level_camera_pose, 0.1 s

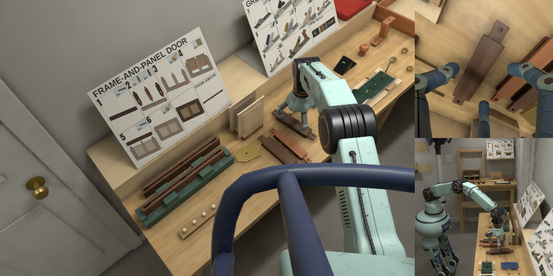R 231 978 730, 0 100 0, -73 0 -69, 77, tips 0 -48 147, 40 23 147, -40 23 147. Base. Camera 1890, -8 82 56, 100 10 0
R558745432500600500427500431077t500500500i500500500m500500500 B500500500

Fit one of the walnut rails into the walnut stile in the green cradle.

R557746434500600500428501431078i501501500m499501500
